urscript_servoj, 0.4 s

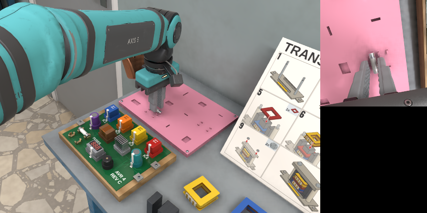R joints -20 -4 112 0 71 -67, 572 190 34, 1 0 -100, -100 4 -1, 14. Camera 116 -242 541, 57 52 -63, 70 -71 4
servoj([-0.3556, -0.0664, 1.9520, -0.0010, 1.2470, -1.1740])
rq_move(222)

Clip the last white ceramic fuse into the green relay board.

servoj([-0.3569, -0.0635, 1.9603, -0.0013, 1.2369, -1.1725])
rq_move(255)
